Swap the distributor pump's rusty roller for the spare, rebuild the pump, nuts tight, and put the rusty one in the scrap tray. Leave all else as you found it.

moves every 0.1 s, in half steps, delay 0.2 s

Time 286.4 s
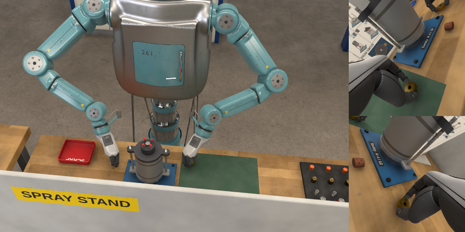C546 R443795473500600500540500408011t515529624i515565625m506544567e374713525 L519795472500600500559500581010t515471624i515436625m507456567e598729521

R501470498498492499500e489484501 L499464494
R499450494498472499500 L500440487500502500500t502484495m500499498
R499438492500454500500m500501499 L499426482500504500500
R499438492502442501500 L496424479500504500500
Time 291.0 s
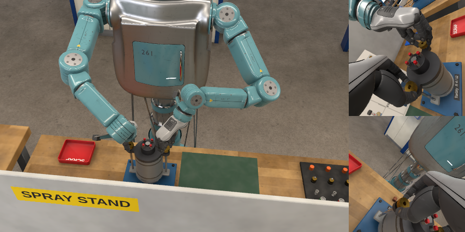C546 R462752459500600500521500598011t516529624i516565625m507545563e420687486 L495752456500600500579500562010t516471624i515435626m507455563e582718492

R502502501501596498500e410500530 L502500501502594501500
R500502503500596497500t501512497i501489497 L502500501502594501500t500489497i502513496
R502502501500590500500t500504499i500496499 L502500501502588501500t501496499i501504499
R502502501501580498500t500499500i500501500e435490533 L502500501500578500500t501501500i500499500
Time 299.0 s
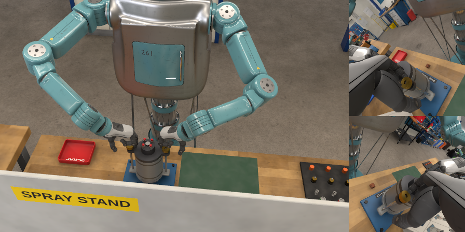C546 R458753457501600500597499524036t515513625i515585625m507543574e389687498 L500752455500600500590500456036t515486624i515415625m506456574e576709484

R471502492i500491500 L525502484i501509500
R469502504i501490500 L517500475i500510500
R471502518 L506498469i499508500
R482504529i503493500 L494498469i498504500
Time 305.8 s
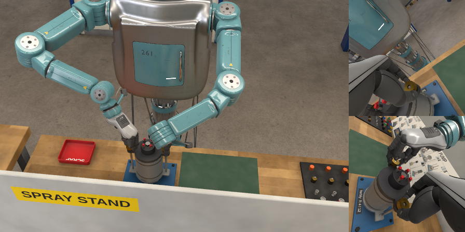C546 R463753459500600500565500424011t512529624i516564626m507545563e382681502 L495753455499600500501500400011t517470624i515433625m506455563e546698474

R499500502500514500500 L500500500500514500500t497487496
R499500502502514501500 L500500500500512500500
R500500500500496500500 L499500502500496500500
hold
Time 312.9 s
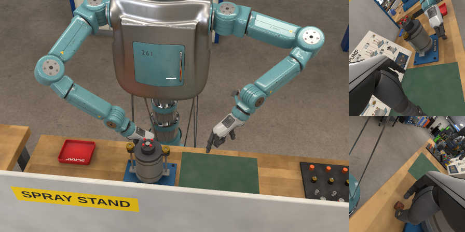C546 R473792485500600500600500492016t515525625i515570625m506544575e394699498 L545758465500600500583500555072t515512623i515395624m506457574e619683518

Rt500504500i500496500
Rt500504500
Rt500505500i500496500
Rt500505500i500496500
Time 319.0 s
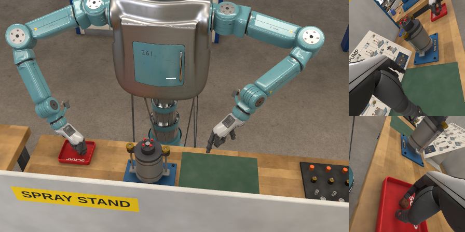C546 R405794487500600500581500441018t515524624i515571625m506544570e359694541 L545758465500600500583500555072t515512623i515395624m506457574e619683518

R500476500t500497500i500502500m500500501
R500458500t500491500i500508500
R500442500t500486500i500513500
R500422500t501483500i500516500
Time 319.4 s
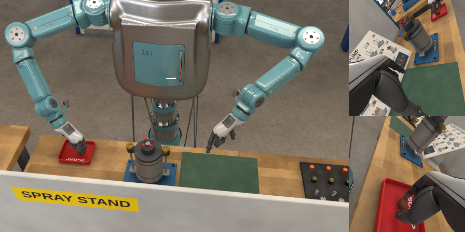C546 R405792487500600500581500441018t515524624i515570625m506543574e358692542 L545758465500600500583500555072t515512623i515395624m506457574e619683518

R500410500
R500410500
R500418500
R500440500t500499500
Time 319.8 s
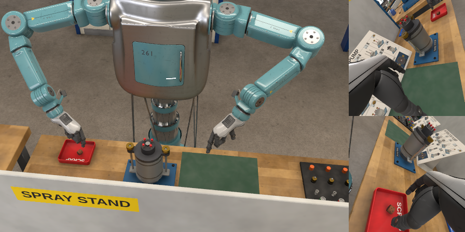C546 R405775486500600500581500441043t515507624i515587626m506544574e356685549 L545758465500600500583500555072t515512623i515395624m506457574e619683518

R501462498
R501482498
hold
hold
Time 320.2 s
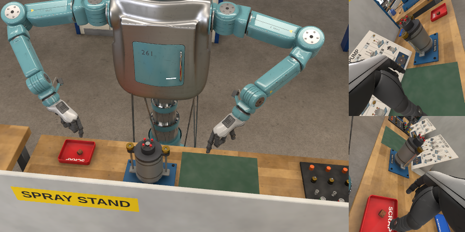C546 R405762487500600500581500441047t515504624i515589625m506544574e355681555 L545758465500600500583500555072t515512623i515395624m506457574e619683518

hold
hold
hold
hold
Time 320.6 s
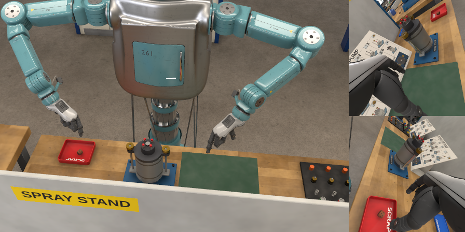C546 R405761486500600500581500441047t515504624i515589625m506544574e355681555 L545758465500600500583500555072t515512623i515395624m506457574e619683518

hold
hold
hold
hold
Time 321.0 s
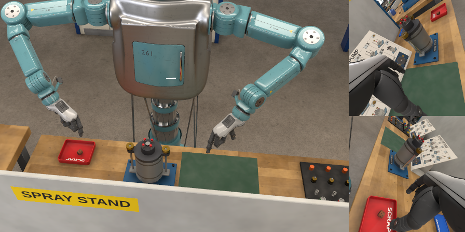C546 R405761486500600500581500441047t515504624i515589625m506544574e355681555 L545758465500600500583500555072t515512623i515395624m506457574e619683518

hold
hold
hold
hold
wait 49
done
